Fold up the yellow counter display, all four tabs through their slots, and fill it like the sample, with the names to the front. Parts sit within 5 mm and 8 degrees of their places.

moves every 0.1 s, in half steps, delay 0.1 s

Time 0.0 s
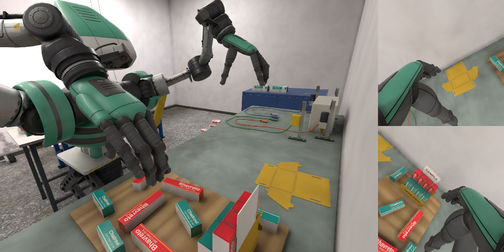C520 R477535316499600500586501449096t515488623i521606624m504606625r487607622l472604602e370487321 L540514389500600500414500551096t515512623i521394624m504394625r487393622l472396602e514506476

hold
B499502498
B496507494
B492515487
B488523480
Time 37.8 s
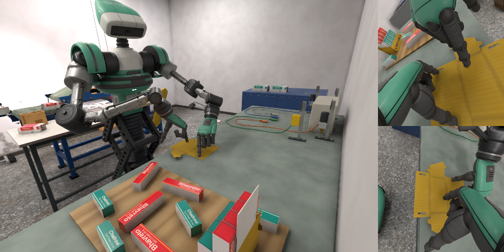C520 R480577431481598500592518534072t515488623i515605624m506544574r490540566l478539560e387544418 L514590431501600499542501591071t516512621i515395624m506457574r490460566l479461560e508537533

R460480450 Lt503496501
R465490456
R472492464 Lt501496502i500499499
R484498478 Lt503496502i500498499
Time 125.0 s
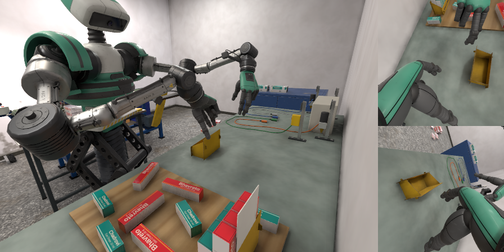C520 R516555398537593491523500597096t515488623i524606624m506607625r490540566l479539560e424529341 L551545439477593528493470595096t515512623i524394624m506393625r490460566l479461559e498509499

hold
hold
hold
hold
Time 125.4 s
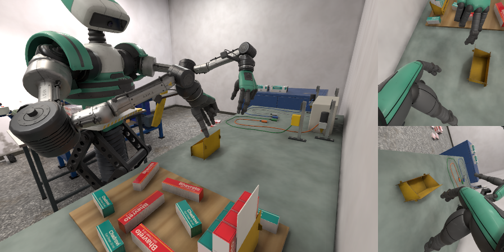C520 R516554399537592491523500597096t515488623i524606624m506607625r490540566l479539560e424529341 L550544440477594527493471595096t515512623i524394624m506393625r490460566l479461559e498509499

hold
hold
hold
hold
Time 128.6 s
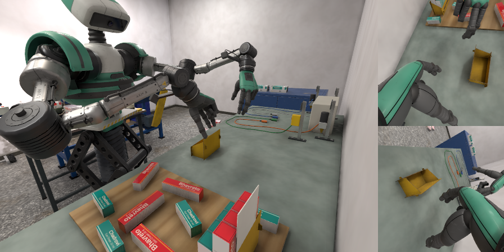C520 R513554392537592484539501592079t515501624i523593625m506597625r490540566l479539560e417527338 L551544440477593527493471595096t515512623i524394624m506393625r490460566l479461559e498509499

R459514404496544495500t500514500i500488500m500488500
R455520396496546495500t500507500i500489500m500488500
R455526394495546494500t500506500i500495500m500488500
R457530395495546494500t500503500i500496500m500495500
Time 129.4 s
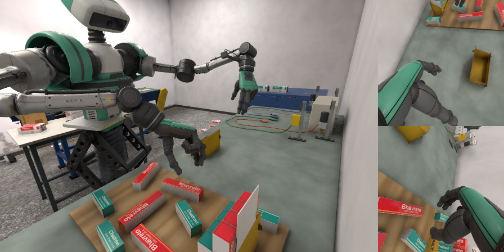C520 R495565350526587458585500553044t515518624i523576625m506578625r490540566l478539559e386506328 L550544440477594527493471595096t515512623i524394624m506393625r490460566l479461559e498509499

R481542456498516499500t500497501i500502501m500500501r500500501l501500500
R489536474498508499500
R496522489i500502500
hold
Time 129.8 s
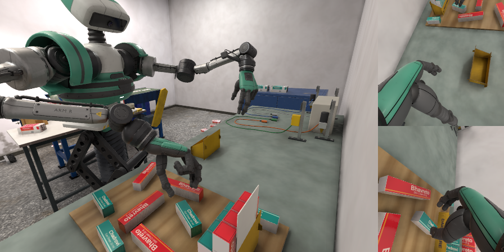C520 R492572343523587456589500546047t515516625i523578626m506578626r490540566l479539559e384504328 L550544440477593527493471595096t515512623i524394624m506393625r490460566l479461559e498509499

hold
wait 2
R501512496
R503526490500502500500
R505538484
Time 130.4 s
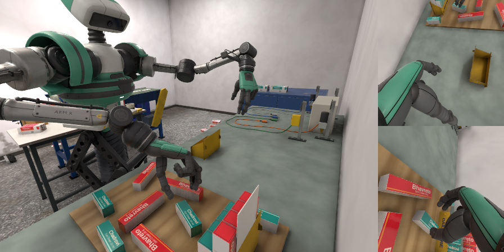C520 R492574343523587455589500546047t515516625i523578625m506578626r490540566l479539559e384505329 L550544440477594527493471595096t515512623i524394624m506393625r490460566l479461559e498509499

R506542479500502500500
R506540479
R506532485t500504500i500497500m500497500
R506522489t500509500i500492500m500491500
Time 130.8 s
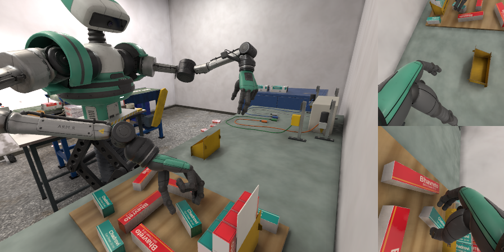C520 R494582339522587455589500545047t515516625i523578625m506578626r490540567l479539559e386511329 L550544440477593527493471595096t515512623i524394624m506393625r490460566l479461559e498509499

R503514492t500513500i500488500m500487500
Rt500503499i500499499m500499499r500500499
Rt500507498i500497499m500497498r500500498l500500499
R500500500t500503500i500496500m500497500r500500499l500500501
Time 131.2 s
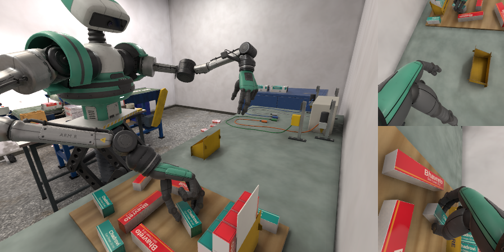C520 R494585338522587455589500545030t515525624i523570625m506570625r490540566l479539559e386512330 L550544440477593527493471595096t515512623i524394624m506393625r490460566l479461559e498509499

Rt500503500i500497500m500496500l499500500
Rt500505499i500497500m500496500r500500498l500500499
Rt501510497i500497499m500495498r500500497l501500497
Rl501501497
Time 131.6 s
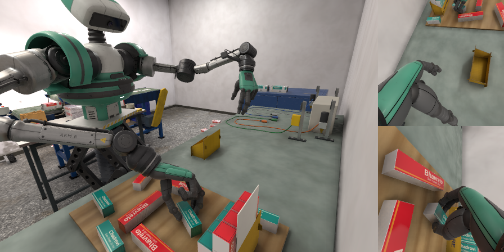C520 R494585338522587455589500545024t515528624i524568625m506567625r490540564l479539558e386512330 L550544440477594527493471595096t515512623i524394624m506393625r490460566l479461559e498509499

Rt501510498i499495499m500494498r500500497
R499496502r500500497l501500498
R500480503l500500498
R501460508r500500497l500500498
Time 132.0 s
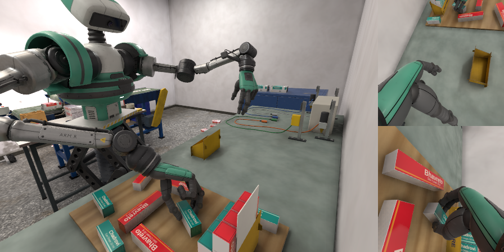C520 R494584338522587455589500545024t515528624i523567625m506566625r490540560l479540555e386511329 L550544440477593527493470595096t515512623i524394624m506393625r490460566l479461559e498509499

R504440521494498498500
R509428542488496496500r500501497l500501498 L498496499t500497501i500507501m500503500
R513422572472488491500 L496478495499496502500t500492501i500513501m500509500
R519426597458482486500 L491458486499490504500t500489501i500516501m500512500
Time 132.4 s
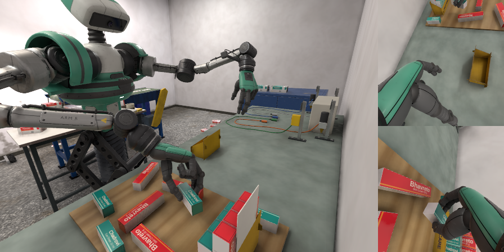C520 R496570346527581448588502548023t515528624i523567625m506566625r490541557l478541553e386509329 L550543439477593527492471595095t515509624i524401625m506397625r490460566l479461559e498509499

R526436615449478482500i500496499r500501499l500501498 L479444464498482509500t500488500i500513500m500512500
R533448620444478478500e564602531 L467442440498472513500t500488500i500513500m500512500e500474477
R536460622443478480500 L456448419498464516500t500488500i500511500m500512500e499476474
R536464622441476478500r499501499 L447454408498458519500t500487500i500506500m500512500e497486470
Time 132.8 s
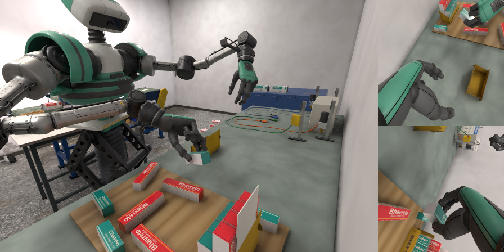C520 R503557369546552428580511559023t516528624i524567625m506566625r490542557l478542551e398528335 L544532428465591520477470593063t515494624i524419625m506413625r490460566l479461559e498504494

R525470626441476478500 L439468402497454520500t500495500i500503500m500505500e496502469
R512472627441476478500 L436478402496454522500t500496500m500505500
R507474613447478480500 L439490414496458519500t499500500m500501500
R510480593458482483500 L444502431495464516500t500495500i500503500m500503500r500500499l500500499
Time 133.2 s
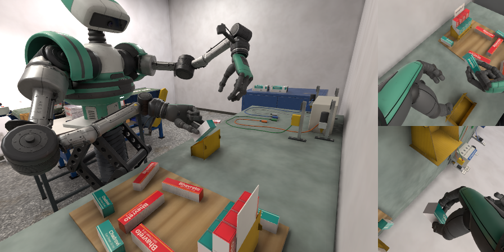C520 R508550394563514424572525564023t516528624i524567625m506566625r490542556l478542551e412544348 L531526408448585505454467583051t515487624i524421625m506420625r490460566l479461559e497505488

R511482568470488487500 L455516456499474512500t500501500i500500501m501500500r499500500l500501500
R510484550480492493500 L466520475498484509500t500496500i500502500m500503500
R505490526 L482514491t500499500i500499500m500501500r500500501l500500501
R503496510 L494506498t500499500
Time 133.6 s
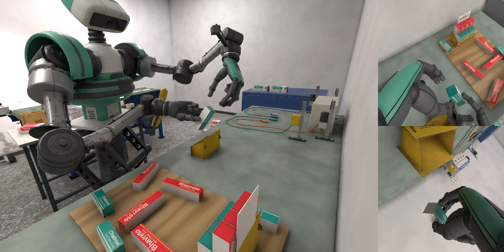C520 R510547405568498427570531564023t516528624i524567625m506566625r490542556l478542551e419548354 L523529401442582497446465576047t515484624i524423625m506422625r490460566l479461559e496511489

R501500498500498500500
hold
hold
L493514500499498502500
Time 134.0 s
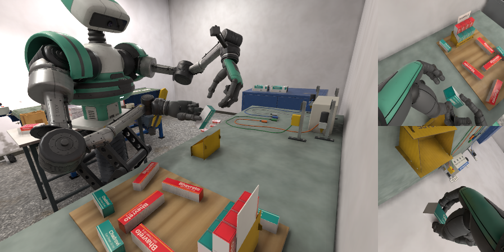C520 R510547405569498427569531565023t516528624i524567625m506566625r490542556l478542551e418548354 L523530401442582497446465576048t515484624i524422625m506422625r490460566l478461560e496511489

L486528502499496504500
L482538501499496504500
L482534501t500497500i500503500m500503500
L483528500t500492500i500508500m500508500
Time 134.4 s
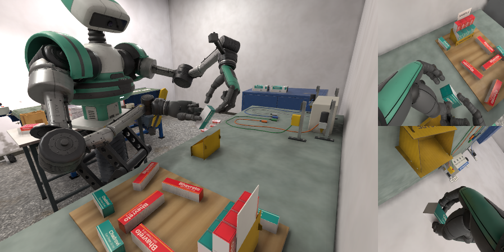C520 R510547405569498427569531565023t516528624i524567625m506566625r490542556l478542551e418548354 L520536401441580495445464575047t515484624i524422625m506422625r490460566l478461560e495517491

L486518499t500488500i500512500m500512500
L493510500t500495500i500505500m500505500
Lt500495499i500502499m500502499r500500499l500500499
Lt501491498i500504499m500504499r500500497l501500497
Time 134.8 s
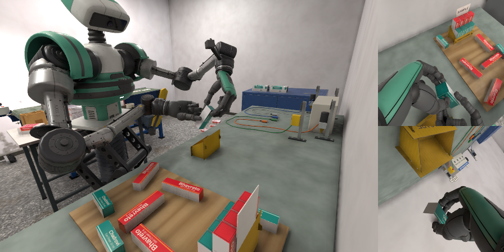C520 R510547404569498427569531565023t516528624i524567625m506566625r490542556l478542551e418547354 L518539401441580495445464575029t515475624i524431625m506431625r490460566l478461560e494519492

Lt501488498i499506499m500506499
R499498502 Lt501490498m500505499r500500497
Li499506499m500505499r500500497l501500497
Lt500490498
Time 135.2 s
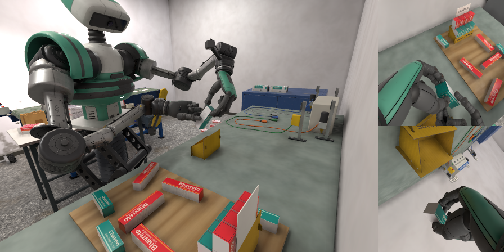C520 R510547405569498427569531565024t516528624i524567625m506567625r490542556l478542551e418548354 L518539401441580495445464575024t515473624i523433625m506433625r490460562l479461556e494519492

Rt500507498i500497499m500496498r500501500 Lr500500497
Rt500503500i500499500m500499500r500501500 Lr500500497l500500498
R499500502t500499500i500501500m500501500r500499500
R498500503t500499500i500501500m500501500r500499500 Lt501489497i500505499r500499497l500499498
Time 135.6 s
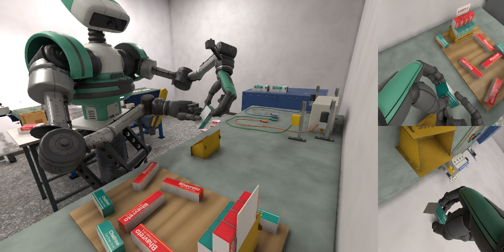C520 R510547405569498427569531565025t516527624i524568625m506567625r490543556l478542551e418548354 L518539401441580495445464575024t515473624i523434625m507434625r490460559l479461553e495519492

R495500504t500498500i500502500m500502500
R491500508t500498500i500503500m500502500
R486500515t500494500i500506500m500506500r500500501l500499501 Lr499499499l500499499
R475500526t500490500i500509500m500509500r500498503
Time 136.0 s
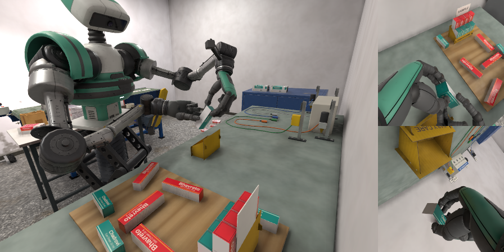C520 R508547406569498427569531565032t516524624i524571625m506571625r490542556l478541551e418548355 L518539401441580495445464575024t515472624i524433625m507434625r490459557l479460552e494519492

R463504540i500506500r500499506l501498505 L500496503
R456520555i500504500r500499504l501499504e504526535 L505486506500498497500r500499499l500499499
R453536562504504505500r500500503e502532547 L511474518499496492500
R446542549520514527500r500500502l501499503 L510472543496492479500
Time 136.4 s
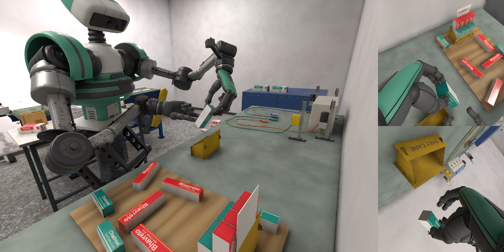C520 R500551416568500427570531565047t516516624i524578625m506578625r490540561l478540555e419554361 L519536403443582494443466575024t515472624i524433625m507434625r490458556l478458551e495518494

R444534528538526549500r500500502 L507476570494486468500
R462522507552530561500r500500502l501499503 L498492596491480458500
R490512487556528562500t499500500r500500502l500500502 L494504611490478453500
R510506450558524559500r500500502 L489524612490478453500
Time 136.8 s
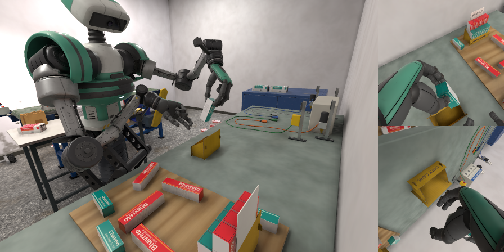C520 R492558418545547424568537563047t516516624i524578625m506578625r490540564l479538558e418561375 L521534420469594483427488567024t515472624i524433625m507434625r490458556l478458551e493524517

R515504414559520554500r500500502 L487540603492480457500e443526642
R507504385555516544500 L486554579494486468500e441520616
R493502372546514532500l500500501 L488558553497492478500e447516583
R476502369538512523500 L492554527498496489500e465514546
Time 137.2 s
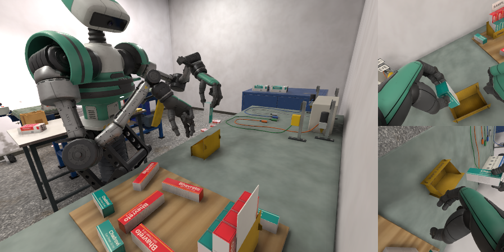C520 R492560398516582445565533568047t515516624i524578625m506578625r490540566l479539559e415561375 L520544437496597476420511559024t515472624i524433625m507434625r490458556l478458551e482529541

R462502374534510518500e447496458 L498542513
R446504382530510513500e427478428 L500524503
R434502388529510512500e405456403 L502510501
R420502397527508510500e387448410
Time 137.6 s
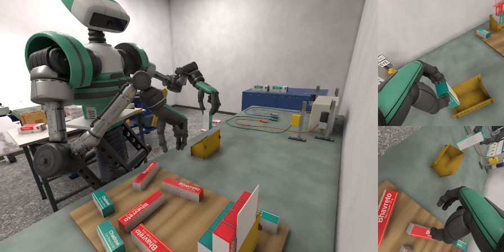C520 R481562375503593465566524571047t515516624i524578625m506578625r490540566l478539560e400557361 L520550439498597476420512558024t515472624i524433625m507434625r490458556l478458551e479530544

R410502407527508508500e379450441
R399504421525508506500e384472488
R392506434525508504500e387484520 L499498502
R386510449526508502500e389492544
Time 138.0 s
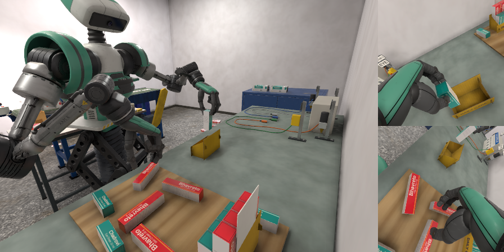C520 R461563359498598483570514571047t515516624i524578625m506578625r490540566l478539560e375551357 L520550439497597476420512558024t515472624i524433625m507434625r490458556l478458551e479530544

R383514462524506501500e395490556
R392516477521506498500e406486562
R408522489517504498500
R436526495511502498500
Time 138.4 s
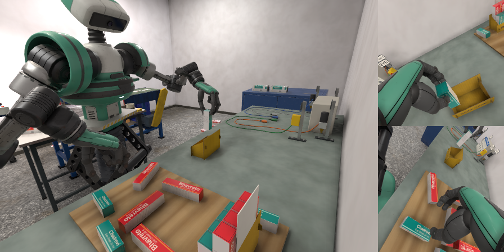C520 R439565354500600498572501569047t515516624i524578625m506578625r490540566l478539560e356549369 L519550439497597476420512558024t515472624i524433625m507434625r490458556l478458551e479530544

R464530495
R485522496
hold
hold
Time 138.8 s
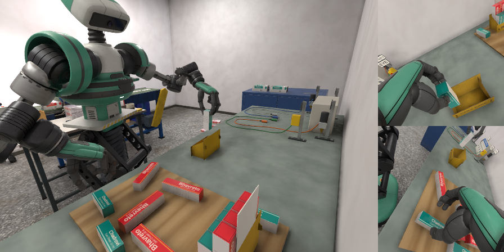C520 R434570353500600500573500569047t515516624i524578625m506578625r490540566l478539560e353549374 L520550439497597476420512558024t515472624i524433625m507434625r490458556l478458551e479530544

hold
R499512504500502500500 L502506501497500498500t502490498m499505498r500499500
R498528506500504500500 L503512500496500495500
R497542508 L502518501
R497548508500502500500 L500522500
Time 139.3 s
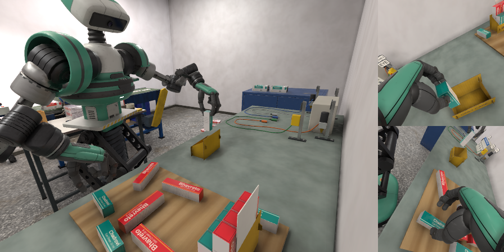C520 R434573354500600500574500568047t515516624i524578625m506578625r490540566l478539560e352549377 L520552439500597475420515558024t516473624i524433625m506434625r490457556l478458551e478531545

R498546506 L500538500500498500500
R499538504t500503500i500497500m500497500 L501554498
R500526500t500508500i500492500m500491500 L500564500
R500516500t500512500i500488500m500488500 L502560501
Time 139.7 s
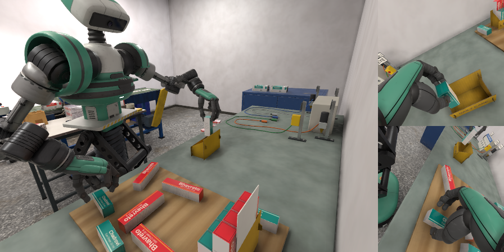C520 R433582355500600500574500567045t515517624i524577625m506577625r490540566l478539560e351550380 L520561439500597475420515558024t516473624i524433625m506434625r490457556l478458551e475534546

R500508500t500502500i500498500m500498500 L500538500
Rt501505499i499498500m500498499r500500499l501501499 L500514500
Rt500501500i500498500m500497500r500499500l501500500
Rt500504500i500495500r500500501
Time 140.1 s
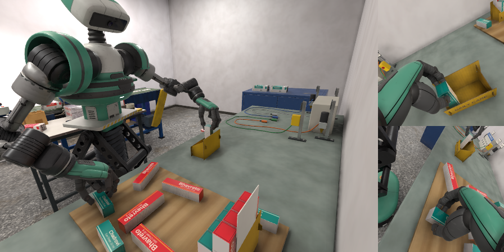C520 R433584355500600500574500567030t515525624i524570625m506570625r490540566l479539559e351550381 L520567439500597475420515558024t516473624i524433625m506434625r490457556l478458551e474536546

Rt500503500i500495500m500496500r500500501 Lt500490497
Rt500501500i499500500m500499500
Rt500506499i499499500m500498499r500500498l500501498
Rt501510498i499497499m500496498r500500497l500500497
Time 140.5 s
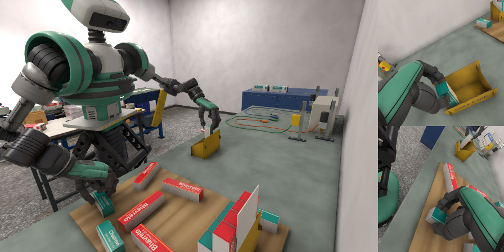C520 R433584355500600500574500567026t515526624i523567625m506566626r490540567l479539560e351550381 L520567439500597475420515558024t515473624i524433625m506434625r490457556l478458551e474536546

Ri500496499r500500497 L500502500
Rt501511497i500493498m500493498r500500497l501500497 L499512502497502500500
Rr500500497 L499524502
Rr500500497l501501497 L499526502
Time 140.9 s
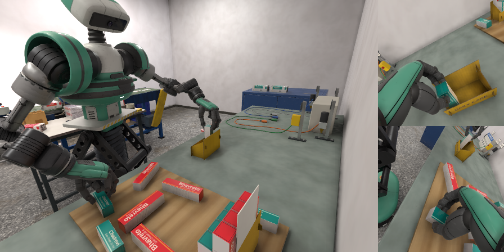C520 R433584354500600500574500567023t515528624i524566625m507566625r490540563l479539556e351550381 L520569439500596474420515558024t515473624i524434625m506434625r490457556l478458551e473536546

Rm499494498r500500497 L500522500
L500518500
Ri499495499r500501497l500500498 L500516500
hold
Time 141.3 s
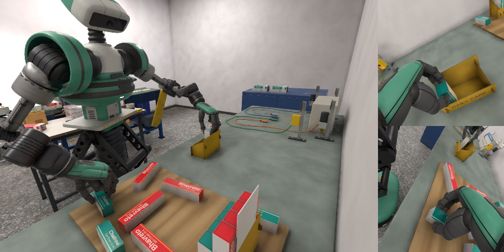C520 R433584355500600500574500567023t515527624i524566625m506565625r490540560l479540554e351550381 L520573439500596473420516558023t515472624i524433625m506434625r490457556l478458551e472537546

L500510500500500503500
Rr499501498l500501499 L500510500
hold
L500508500502500501500
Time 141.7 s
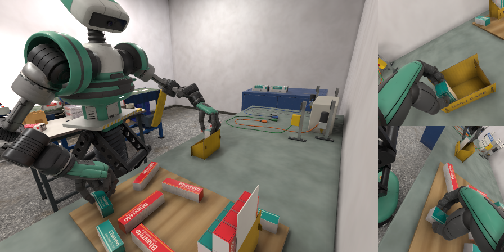C520 R433584355500600500574500567023t515527624i523566625m506565625r490541557l479541552e351550381 L520573439499596473420516558023t516472624i524433625m506434625r490457556l478458551e472537547

Rt500511498r500502499l500501499 L500500500509500502500
R503498500 L500492500516500502500
L499494502514500501500
R502496501 L500496503
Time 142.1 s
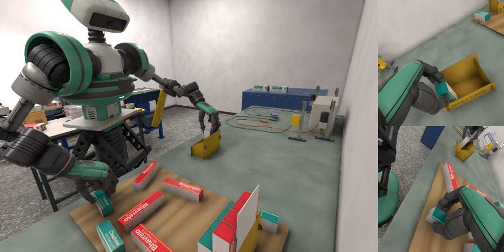C520 R433584354500600500574500567023t515527624i523566625m506566625r490543556l478542551e351550381 L520572440498598480420511559024t515472624i524433625m506434625r490457556l478458551e474537544

R500482503 L499502502
R506462505 L500506503t500493499i499505499m500504499
R524444508499500502500 Lt500498500i500502500m500501500
R543434512496498502500t500510497m500495498 L500502500t500501500i500499500m500499500
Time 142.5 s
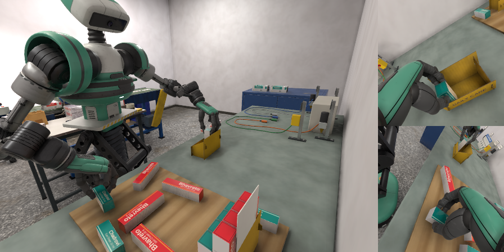C520 R435577356500600500574501567023t515527624i523566625m506566625r490543556l478542551e352550378 L520573440499598481420511559024t515473624i524434625m506434625r490457556l478458551e474537544

R572432517490494503500i500496499 Li500498500m500498500
R597436521485490504500 L500500500t500501500i500497500m500498500
R612446531480488503500i500495499 L500498500t500502500i500497500m500497500
R615456544477488500500t501511497 L502492501
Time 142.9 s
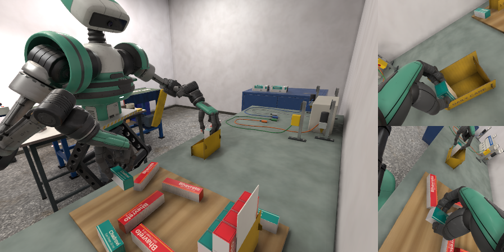C520 R453564360497599490570509571023t515527624i524566625m506566625r490543556l478542551e367548358 L520573440499598481420510559029t515475624i524431625m506431625r490457556l478458551e474537544

R611464556474488495500m500494498e609468415 L500476500i500498500m500498500
R607470568472486491500e616470435 L500458500499500502500t500502500i500498500m500498500r500501501l500501501
R601474579467486488500e624480461 L503440490499502504500t500508500i500493500m500493500r500502504
R597476583465488484500e630496490 L507426478502506511500t500508500i500493500m500493500l501502505
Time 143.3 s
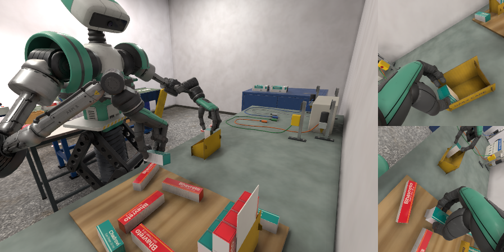C520 R476558372502595469563522574023t515528624i524566625m507566625r490543556l478542551e391542343 L520565439497598481420510559035t515478624i524427625m506428625r490458557l478459551e476535544

R593478593461488476500e630512517 L511416456503510520500m500494500r500501507l500501504
R587482601457488470500 L517410438504512528500t500503500l501501506
R578484606452488461500 L519410422504514531500r500500504
R570484603449488452500 L518412416506514532500r500500502l501501503
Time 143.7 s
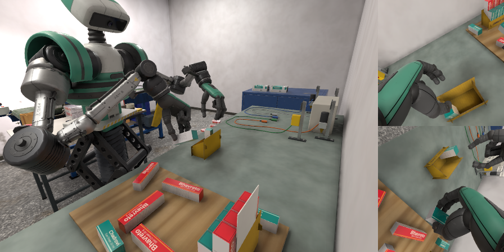C520 R494554390522579443563533570023t515528624i524566625m507566625r490543556l478542551e416544349 L523548428479596484425494566047t515484624i524422625m506422625r490459564l479461558e488529527

R557482588453488450500 L517420410505516534500r500500502
R547484570460490453500 L514426408504516535500l500500501
R540486550474494465500 L511440413505514534500
R535488534484496478500 L506456425504512531500
